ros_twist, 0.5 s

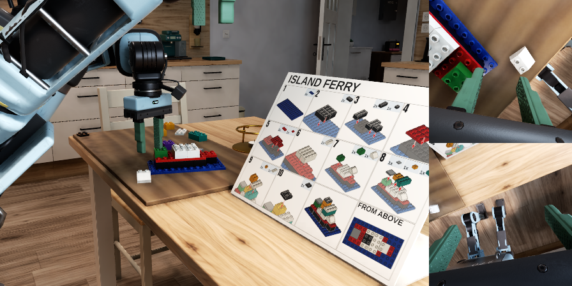R 419 -199 371, 0 0 -100, 0 -100 0, 110. L 386 135 89, 0 0 -100, -86 -52 0, 44. Base. Camera 190 -823 341, 34 91 -25, 94 -35 0

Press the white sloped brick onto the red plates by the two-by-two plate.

right_twist: {linear: {x: 0.000, y: 0.000, z: 0.000}, angular: {x: 0.00, y: 0.00, z: 0.00}}
right_gripper: {position: 0.110}
left_twist: {linear: {x: -0.034, y: -0.050, z: -0.046}, angular: {x: -0.01, y: 0.00, z: -1.17}}
left_gripper: {position: 0.044}
cmd_vel: {linear: {x: 0.000, y: 0.000}, angular: {z: 0.000}}
